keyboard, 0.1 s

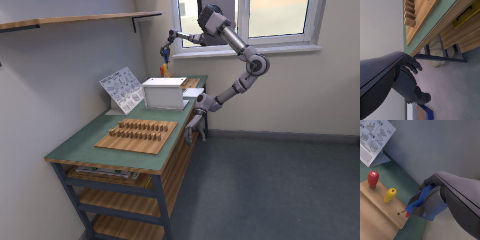R -178 343 2019, -2 100 1, -100 -2 6, 36, tips 15 21 124, 23 72 125, 5 72 126, -13 71 122, -32 67 110. L 22 601 869, 21 83 -52, 96 -6 28, 65, tips 15 -6 124, 24 -87 125, 5 -87 125, -14 -86 122, -36 -87 109. Base. Camera 1417, -5 47 88, 99 11 0

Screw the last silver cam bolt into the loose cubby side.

R> r20 w1 x15 L> x1
